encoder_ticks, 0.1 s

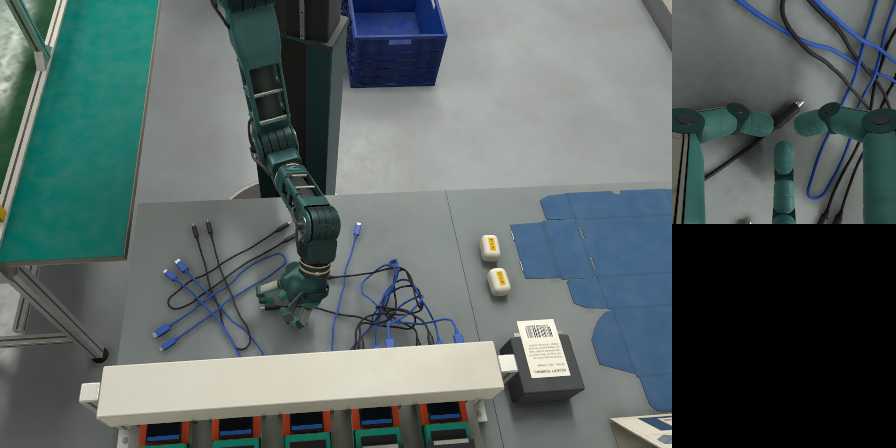R joints -43 12 98 -17 -80 156, 441 194 18, 22 -47 -85, -60 -76 26, 21, tips 0 -19 136, 16 9 136, -16 9 136. Torso joints 646. Base. Camera 838 427 1086, -50 -15 -85, -35 94 4
1558,2190,3163,1853,1136,3827,21,0,-19,136,16,9,136,-16,9,136,646,0,0,2048

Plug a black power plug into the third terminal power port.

1559,2183,3137,1850,1169,3836,21,0,-19,137,17,9,137,-17,9,136,646,0,0,2048
